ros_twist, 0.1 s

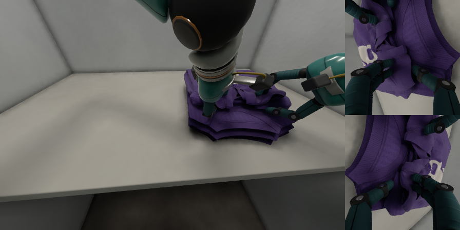R 500 -192 87, 56 37 -74, 63 39 67, 35, tips 0 -26 145, 12 26 147, -12 26 147. L 481 -57 87, 61 -27 -74, -68 29 -67, 35, tips 0 26 145, 12 -26 147, -12 -26 147. Base. Head 10 38. Camera 193 15 247, 78 14 -62, 17 -99 0

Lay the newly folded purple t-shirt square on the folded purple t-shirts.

right_twist: {linear: {x: 0.000, y: 0.000, z: 0.000}, angular: {x: 0.00, y: 0.00, z: 0.00}}
right_gripper: {position: 0.040}
right_thumb: {thumb_x: 0.000, thumb_y: -0.014, thumb_z: 0.001}
right_index: {index_x: 0.000, index_y: 0.000, index_z: 0.000}
right_middle: {middle_x: 0.000, middle_y: 0.000, middle_z: 0.000}
left_twist: {linear: {x: 0.004, y: -0.008, z: -0.006}, angular: {x: 0.00, y: 0.00, z: 0.00}}
left_gripper: {position: 0.038}
left_thumb: {thumb_x: 0.000, thumb_y: 0.000, thumb_z: 0.000}
left_index: {index_x: 0.000, index_y: 0.000, index_z: 0.000}
left_middle: {middle_x: 0.000, middle_y: 0.000, middle_z: 0.000}
cmd_vel: {linear: {x: 0.000, y: 0.000}, angular: {z: 0.00}}
head: {pan: 0.00, tilt: 0.00}
